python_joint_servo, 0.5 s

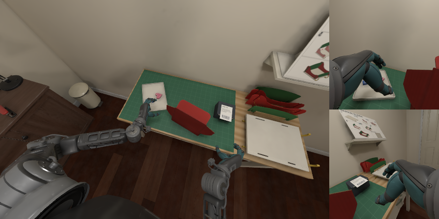R joints -29 12 -18 134 -52 -57 105, 433 -225 166, 73 17 -66, 45 -85 28, 72, tips 15 3 124, 23 90 125, 6 90 125, -10 40 66. L joints -7 52 -39 126 -47 -58 137, 477 223 153, 74 -34 -58, -63 -67 -39, 71, tips 15 -4 125, 24 -90 125, 7 -90 125, -10 -40 66. Torso joints 427. Base. Camera 215 28 771, 39 20 -90, 46 -89 0
right.servo_j([-0.498, 0.216, -0.319, 2.338, -0.900, -0.990, 1.836])
right.gripper.move(0.072)
right.move_thumb(0.015, 0.003, 0.124)
right.move_index(0.023, 0.090, 0.125)
right.move_middle(0.006, 0.090, 0.125)
right.move_ring(-0.010, 0.040, 0.066)
left.servo_j([-0.128, 0.899, -0.680, 2.194, -0.816, -1.017, 2.385])
left.gripper.move(0.071)
left.move_thumb(0.015, -0.004, 0.125)
left.move_index(0.024, -0.090, 0.125)
left.move_middle(0.007, -0.090, 0.125)
left.move_ring(-0.010, -0.040, 0.066)
torso.move(0.427)
base.move(0.000, 0.000, 0.000)

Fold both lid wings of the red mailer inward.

right.servo_j([-0.393, 0.197, -0.420, 2.111, -1.296, -0.976, 2.332])
right.move_ring(-0.010, 0.041, 0.066)
left.servo_j([-0.067, 0.752, -0.653, 2.065, -0.901, -1.012, 2.545])
left.gripper.move(0.072)
left.move_thumb(0.015, -0.003, 0.125)
